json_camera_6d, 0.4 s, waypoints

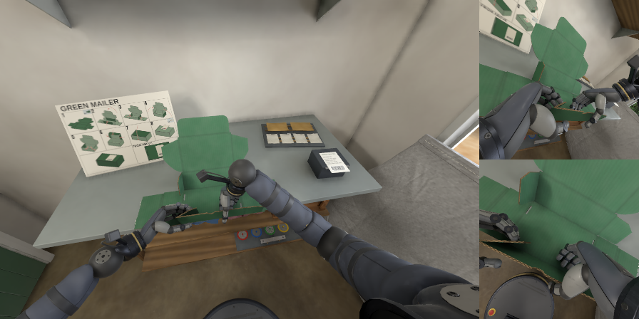R -55 190 601, -16 95 26, -15 -28 95, 45, tips 15 18 124, 23 83 124, 4 74 125, -13 74 121, -27 101 104. L -168 189 565, 95 7 30, 17 69 -70, 39, tips 15 -22 124, 21 -74 125, 4 -77 125, -12 -75 122, -27 -75 110. Base. Camera 1428, 0 -71 -70
{"right": {"position": [-0.055, 0.190, 0.601], "rotation": [-0.976, -0.110, -0.190, -0.153, -0.281, 0.948], "gripper": 0.045, "thumb": [0.015, 0.018, 0.124], "index": [0.023, 0.083, 0.124], "middle": [0.004, 0.074, 0.125], "ring": [-0.013, 0.074, 0.121], "little": [-0.027, 0.101, 0.104]}, "left": {"position": [-0.168, 0.189, 0.565], "rotation": [0.254, -0.718, -0.648, 0.172, 0.693, -0.700], "gripper": 0.039, "thumb": [0.015, -0.022, 0.124], "index": [0.021, -0.074, 0.125], "middle": [0.004, -0.077, 0.125], "ring": [-0.012, -0.075, 0.122], "little": [-0.027, -0.075, 0.110]}, "base": [0.000, 0.000, 0.000]}

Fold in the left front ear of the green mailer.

{"right": {"position": [-0.051, 0.205, 0.610], "rotation": [-0.978, -0.116, -0.173, -0.145, -0.213, 0.966], "gripper": 0.046, "thumb": [0.015, 0.021, 0.124], "index": [0.021, 0.089, 0.124], "middle": [0.004, 0.074, 0.125], "ring": [-0.013, 0.074, 0.121], "little": [-0.030, 0.101, 0.105]}, "left": {"position": [-0.174, 0.188, 0.568], "rotation": [0.259, -0.719, -0.645, 0.179, 0.692, -0.700], "gripper": 0.040, "thumb": [0.015, -0.019, 0.124], "index": [0.021, -0.074, 0.125], "middle": [0.004, -0.075, 0.125], "ring": [-0.012, -0.075, 0.122], "little": [-0.027, -0.077, 0.110]}, "base": [0.000, 0.000, 0.001]}
